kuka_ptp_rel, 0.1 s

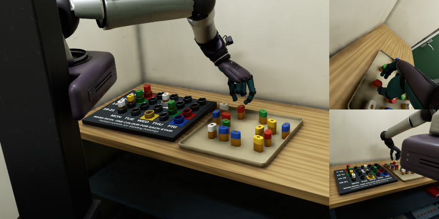R joints 56 93 59 62 71 -82 -51, 531 -380 75, 0 0 -100, -42 -91 0, 28, tips 15 25 124, 23 68 126, 7 68 126, -10 41 66, -21 39 60. Torso joints 913. Camera -842 -457 629, 90 22 -39, 20 -98 -9

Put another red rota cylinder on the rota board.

PTP_REL {A1 0.00, A2 0.42, A3 0.03, A4 -0.22, A5 -0.33, A6 0.13, A7 0.04}
GRIP(28.4)
